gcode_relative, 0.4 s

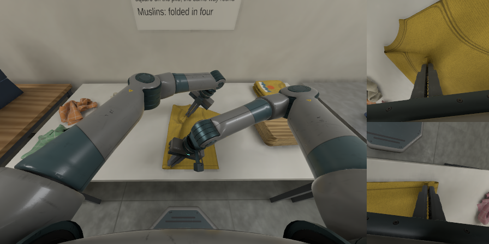R 364 53 29, 0 47 -88, 1 88 47, 5. L 669 -32 31, 0 47 -88, -54 -74 -40, 3. Base. Head 0 49. Camera 134 -2 574, 66 0 -75, 0 -100 0

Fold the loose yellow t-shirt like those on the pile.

T1 G91 G1 X0.0 Y0.0 Z0.0 A0.0 B0.0 C0.0 S6.8
T2 G91 G1 X0.2 Y9.8 Z16.3 A0.0 B0.0 C0.0 S0.4
